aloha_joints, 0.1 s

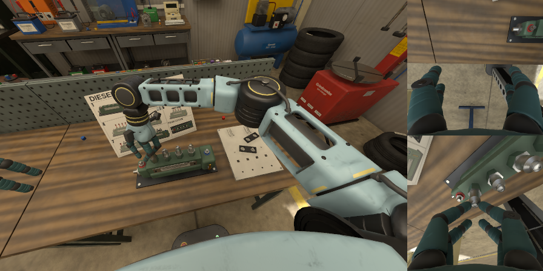R joints 93 -4 -92 70 107 -84 -161, 412 128 184, -20 15 -97, -59 -80 0, 11, tips 19 -13 132, 19 14 131, -19 14 131, -19 -14 131. L joints 119 97 -90 124 -76 116 -59, 316 398 305, 0 0 -100, 0 -100 0, 112, tips 19 66 131, 19 -66 131, -19 -66 131, -19 66 131. Torso joints 784. Base. Head -13 52. Camera 127 -14 597, 60 -14 -78, -22 -98 0
[2.079, 1.690, -1.571, 2.173, -1.319, 2.018, -1.031, 1.00, 0.019, 0.066, 0.131, 0.019, -0.066, 0.131, -0.019, -0.066, 0.131, -0.019, 0.066, 0.131, 1.619, -0.065, -1.609, 1.222, 1.869, -1.462, -2.807, 0.10, 0.019, -0.013, 0.132, 0.019, 0.014, 0.131, -0.019, 0.014, 0.131, -0.019, -0.014, 0.131, 0.784, 0.000, 0.000, 0.000, -0.221, 0.900]

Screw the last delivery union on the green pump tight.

[2.081, 1.687, -1.569, 2.171, -1.317, 2.021, -1.029, 1.00, 0.019, 0.066, 0.131, 0.019, -0.066, 0.131, -0.019, -0.066, 0.131, -0.019, 0.066, 0.131, 1.613, -0.087, -1.612, 1.187, 1.872, -1.495, -2.946, 0.00, 0.019, -0.009, 0.130, 0.019, 0.009, 0.129, -0.019, 0.010, 0.129, -0.019, -0.010, 0.129, 0.783, 0.000, 0.000, 0.000, -0.221, 0.900]
